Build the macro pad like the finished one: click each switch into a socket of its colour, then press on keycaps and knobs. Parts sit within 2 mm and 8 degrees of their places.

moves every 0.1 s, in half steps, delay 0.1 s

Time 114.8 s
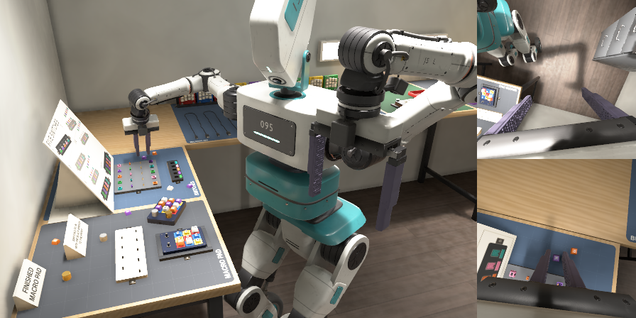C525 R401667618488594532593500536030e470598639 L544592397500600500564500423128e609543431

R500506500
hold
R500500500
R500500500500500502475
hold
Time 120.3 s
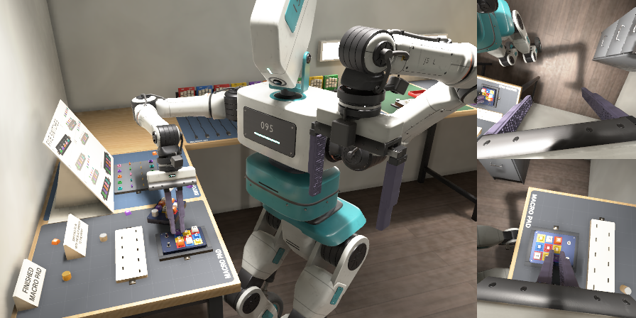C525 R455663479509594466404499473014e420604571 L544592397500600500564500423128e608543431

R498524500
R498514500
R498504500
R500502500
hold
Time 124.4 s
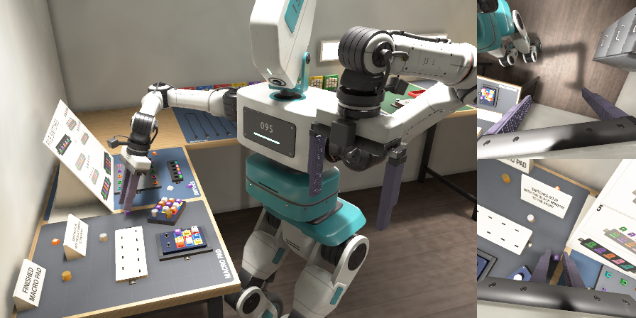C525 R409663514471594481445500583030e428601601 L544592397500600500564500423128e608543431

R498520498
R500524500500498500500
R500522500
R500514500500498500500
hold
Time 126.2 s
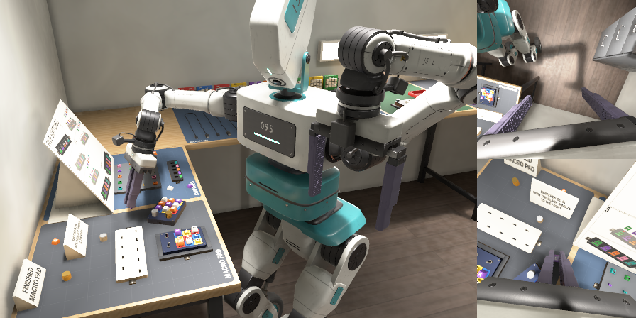C525 R416658508471594482447500585014e426601597 L544592397500600500564500423128e608543431

R595478430500516500500e469486377
R599494429500516500500e480490365
R601500430500516500500
R601500430500516498500e509478355
R599500427498518498500e524466358
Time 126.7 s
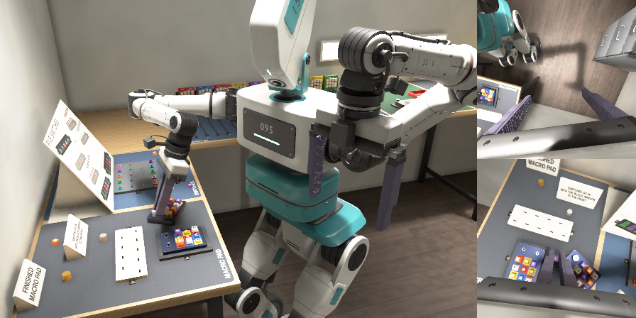C525 R443654489468594487460499592014e420597563 L544592397500600500564500423128e608544431

R597504431498516500500e539458367
R587516439498514500500e542472388
R570526450498510498500e539498414
R544528468498506498500e525510448
R519522486
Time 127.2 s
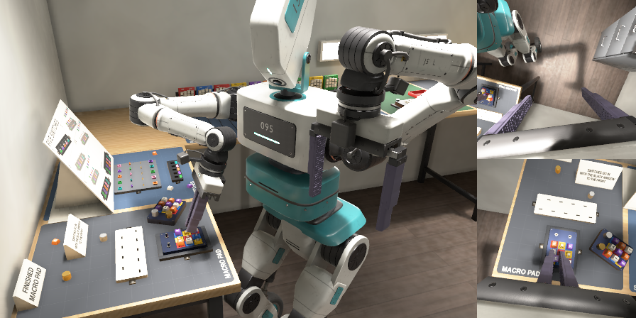C525 R466658473466594491473499596014e431590527 L544592397500600500564500423128e608543431

R507514497
R502508500
R500504500
R500504500
hold
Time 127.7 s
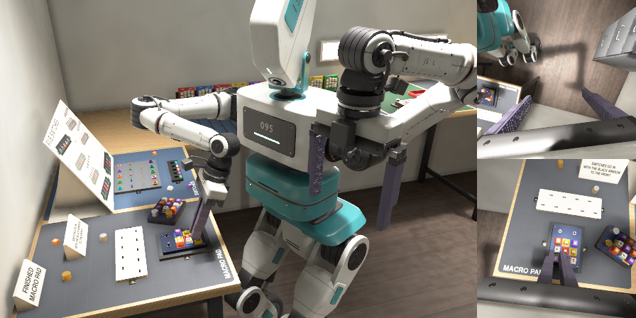C525 R467661473467594491473500596014e431592526 L544592397500600500564500423128e608543431

R500500500
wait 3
R500504500
R502510500500498500500
R502510500
R500510500
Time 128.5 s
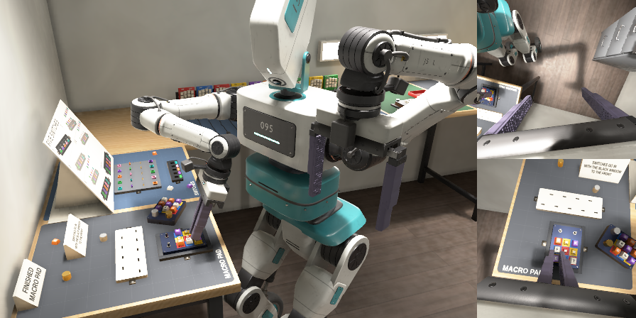C525 R467662473467594490472500596014e431593526 L544592397500600500564500423128e608543431

R500512500
R500514500
R500520500
R500526500
R500526500
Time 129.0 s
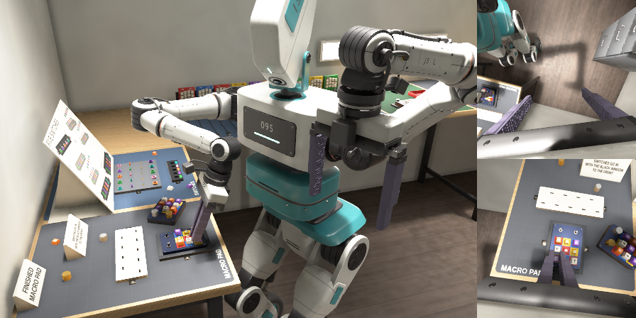C525 R467663473466594490472500596014e431593526 L544592397500600500564500423128e608543431

R500524500
R500514500
R500502500
R500500500
hold
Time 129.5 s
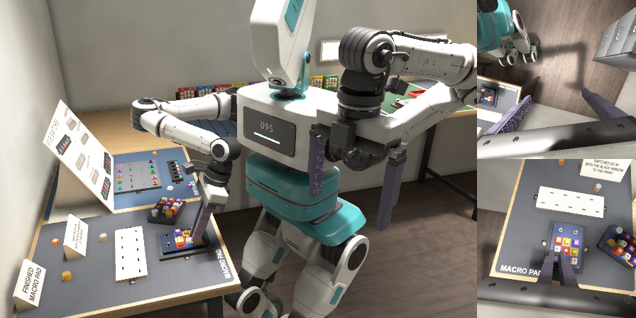C525 R467663473467594490472500596014e431593526 L544592397500600500564500423128e608543431

hold
hold
R500500500500500500510
R500500500500500500505
hold
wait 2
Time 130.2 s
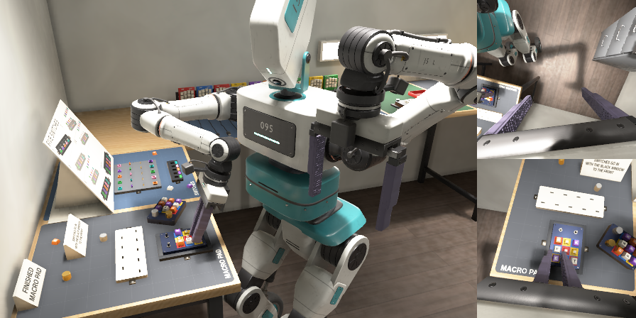C525 R467663473467594490472500596024e431593526 L544592397500600500564500423128e608543431

hold
hold
hold
R496490499
R487476501500502500500
R460454504500506500500
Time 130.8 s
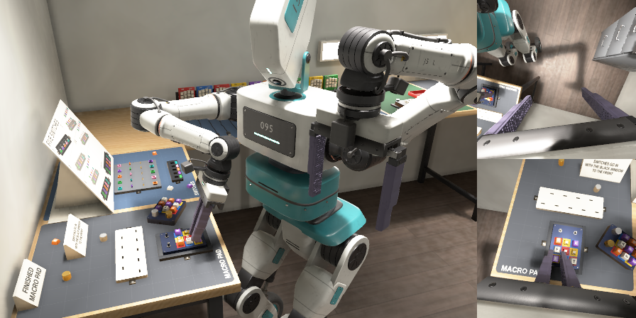C525 R467662473467594490472500596019e431593526 L544592397500600500564500423128e608543431

R431442506500512500511
R400452507500516500500
R381474509500518500500
R373490510500518500500
R371498509500520500500
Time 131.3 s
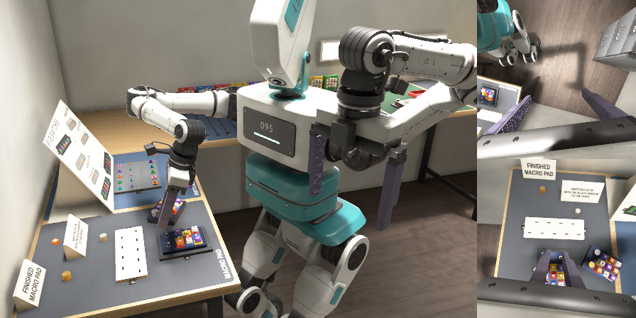C525 R439651474467594495487500599030e424588543 L544592397500600500564500423128e608543431

R371500509500520502500
R371500509500520502500
R371500509500520502500
R371500509500518502500
R371502509500518502500
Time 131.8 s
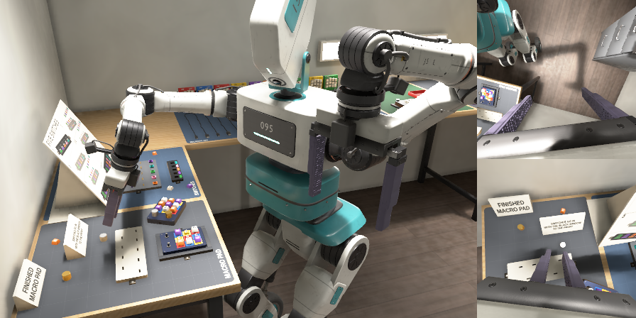C525 R407651477466594501504500600030e422590550 L544592397500600500564500423128e608543431

R371504509500520502500
R374512508500520502500
R382526507500518502500
R407544505499512504500
R434556500499508504500
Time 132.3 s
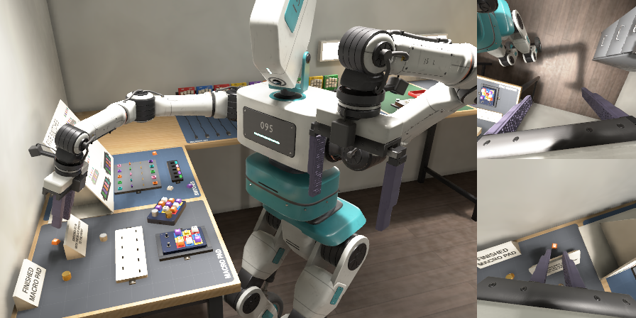C525 R373655479468594508522500598030e423593545 L544592397500600500564500423128e608543431

R466544497
R489526496500502502500
R498512498
hold
hold
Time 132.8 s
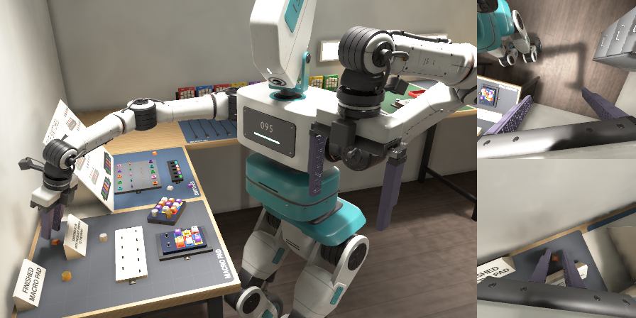C525 R366663480467594509525500597030e425598540 L544592397500600500564500423128e608543431

hold
hold
R500510498500496500495
R501522496
R500526498500496500500
R500522498
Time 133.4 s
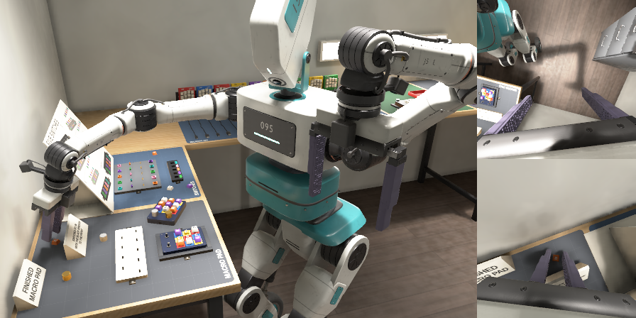C525 R366666479467594508523500597025e424599540 L544592397500600500564500423128e608543431

R500514500
hold
hold
R500500500500500500475
hold
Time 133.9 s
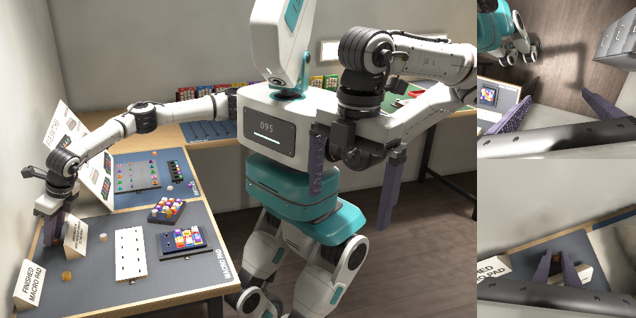C525 R366669479467594507522500598025e424600540 L544592397500600500564500423128e608543431

hold
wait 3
R500492500
R500478500
R506452501
R518428500500498500500
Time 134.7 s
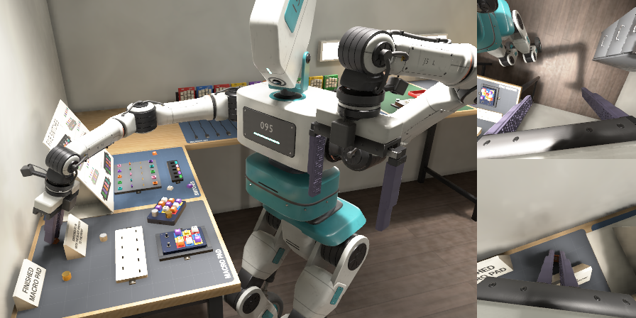C525 R366666479467594507522500598014e424599540 L544592397500600500564500423128e608543431

R549422500500492500500
R581432503502486500500e490458545
R605456504502484498500e492470547
R622480504500482498500e493484541
R628496505500482498500e495492534
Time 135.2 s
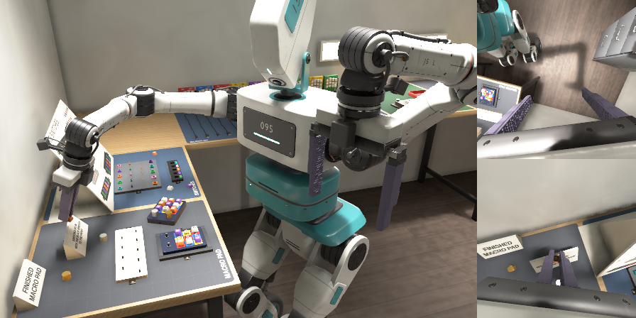C525 R386648479465594504511500599014e422589552 L544592397500600500564500423128e608543431

R628502505501482496500e498492518
R628502503501480496500e501492506
R628502503503480497500e501496494
R628502503502480498500
R630506503500480498500
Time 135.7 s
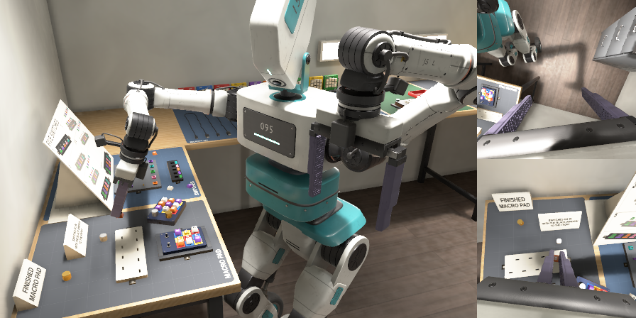C525 R421648481465594497493500600014e422587554 L544592397500600500564500423128e608543431

R630514503500480498500
R624526502500482498500
R610544501501484496500
R590554501501486496500
R555542502500492498500
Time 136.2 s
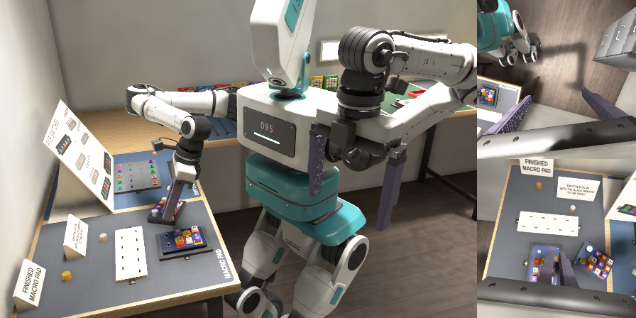C525 R451653482466594492477500597014e424589544 L544592397500600500564500423128e608543431

R526526502
R508516500500498498500
R502510500
R500504500500500500500
R500502500
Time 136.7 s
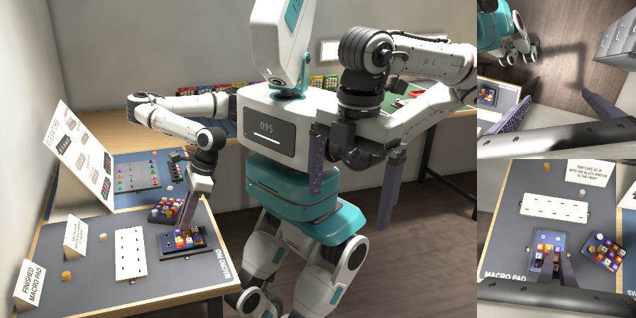C525 R458661482467594491473500596014e425593539 L544592397500600500564500423128e608543431

hold
hold
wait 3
R500504500
R500510502500498500500
R500510502
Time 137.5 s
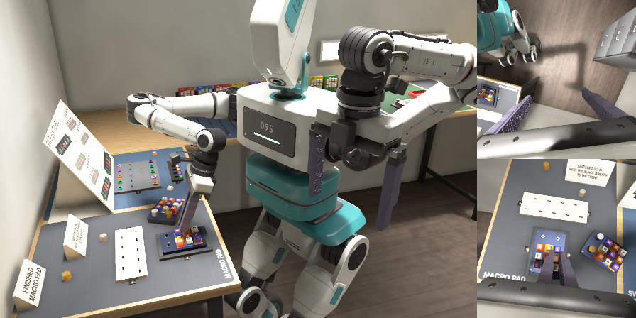C525 R458661482467594491473500596014e425593539 L544592397500600500564500423128e608543431

R500510500
R500512500e500496500
R500516500e500500498
R500520500
R500526500
